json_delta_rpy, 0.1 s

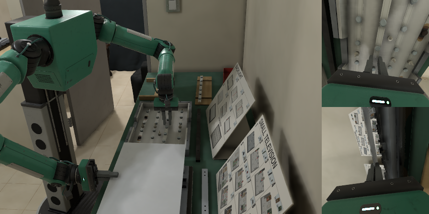R 494 -398 73, 97 25 -1, -1 1 -100, 2. L 524 72 37, 1 0 -100, -97 -24 -1, 15. Base. Camera 1009 -1196 814, -33 83 -46, 94 35 -5

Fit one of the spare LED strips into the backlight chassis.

{"right": {"grip": 0.00}, "left": {"position": {"x": 0.2, "y": 0.2, "z": -1.2}, "grip": 0.00}}
